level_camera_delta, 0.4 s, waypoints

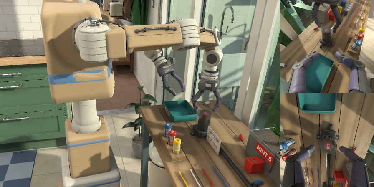R 293 546 988, 0 100 0, 98 0 21, 68, tips 0 -43 146, 0 42 147. L 188 515 1101, 51 66 -55, -74 0 -68, 43, tips 0 30 146, 0 -30 147. Base. Camera 671, 1 44 90, 100 -2 0

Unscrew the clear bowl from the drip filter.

R501528501500500500483t500512500i500488500 L500500500500500500501t500500500i500500500 B500500500
